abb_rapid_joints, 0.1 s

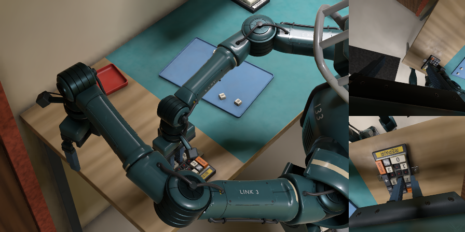R joints 91 -12 -102 64 -84 80 -88, 441 137 53, 0 0 -100, 28 96 0, 20. L joints 120 43 -103 64 -73 106 -159, 536 339 307, 0 0 -100, 0 -100 0, 110. Torso joints 388. Base. Camera 0 896 1340, 31 -54 -78, -88 -48 -2
T_ROB_R: MoveAbsJ [90.8,-12.2,-101.8,63.9,-83.8,79.7,-88.3], vmax, fine, tool0;
T_ROB_R: g_MoveTo 20.3;
T_ROB_L: MoveAbsJ [119.7,42.8,-103.4,64.4,-73.5,105.7,-158.6], vmax, fine, tool0;
T_ROB_L: g_MoveTo 110.0;
Set_torso [387.9];
Set_base [0.0,0.0,0.0];

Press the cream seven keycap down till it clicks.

T_ROB_R: MoveAbsJ [90.7,-12.3,-101.7,63.3,-83.8,79.8,-88.8], vmax, fine, tool0;
Set_base [-0.1,0.0,0.0];
